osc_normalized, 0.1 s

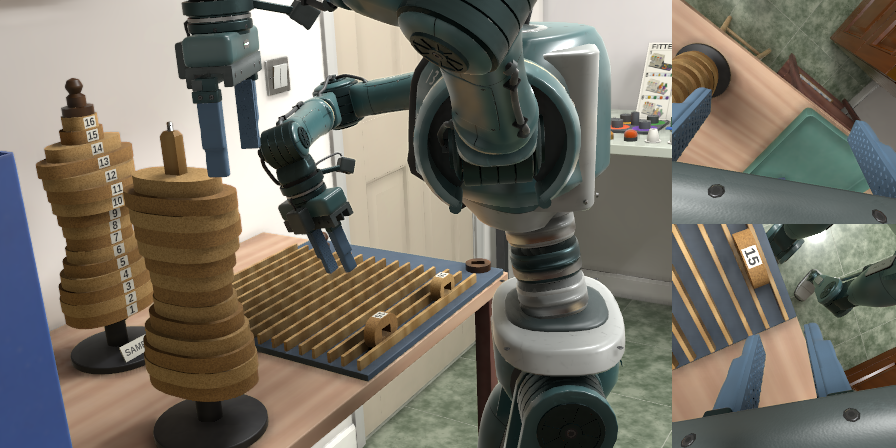R 292 -77 187, -33 -3 -94, -79 55 25, 33. L 316 327 469, 0 0 -100, 0 100 0, 110. Base. Camera 64 1143 654, 18 -94 -31, -98 -16 -8

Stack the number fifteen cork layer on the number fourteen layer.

[-0.045, -0.060, -0.087, -0.073, -0.044, 0.058, 0.40, 0.000, 0.000, 0.000, 0.000, 0.000, 0.000, -1.00, 0.000, 0.000, 0.000]
